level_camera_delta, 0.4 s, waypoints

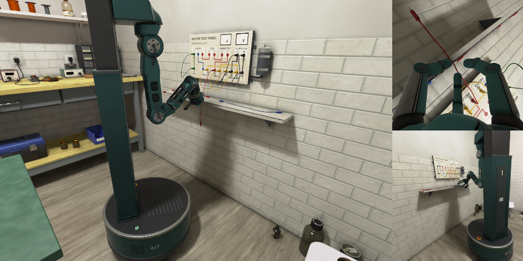R 13 312 1326, 9 36 93, -27 -89 37, 28, tips 0 -23 153, 19 11 152, -19 11 153. Base. Camera 1133, 0 37 93, 100 -1 0

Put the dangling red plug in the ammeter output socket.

R506603509478553535499t500501500i499500500m501500500
